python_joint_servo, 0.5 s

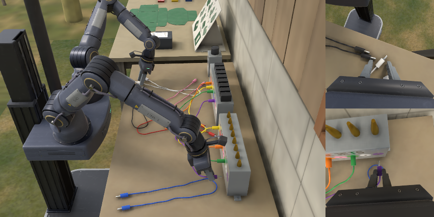R joints 15 40 -7 76 -10 38 -17, 609 -401 879, 35 0 -94, 0 -100 0, 12. L joints 65 39 52 116 -53 70 -144, 299 334 819, -33 -9 -94, -26 97 0, 40. Torso joints 481. Base. Camera 504 -1188 1741, -5 81 -59, 100 3 -4
right.servo_j([0.269, 0.701, -0.123, 1.325, -0.173, 0.665, -0.298])
right.gripper.move(0.012)
left.servo_j([1.142, 0.679, 0.916, 2.018, -0.922, 1.214, -2.510])
left.gripper.move(0.040)
torso.move(0.481)
base.move(0.000, 0.000, 0.000)

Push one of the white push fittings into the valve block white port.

right.gripper.move(0.000)
left.servo_j([1.140, 0.687, 0.908, 2.016, -0.931, 1.208, -2.507])
left.gripper.move(0.000)
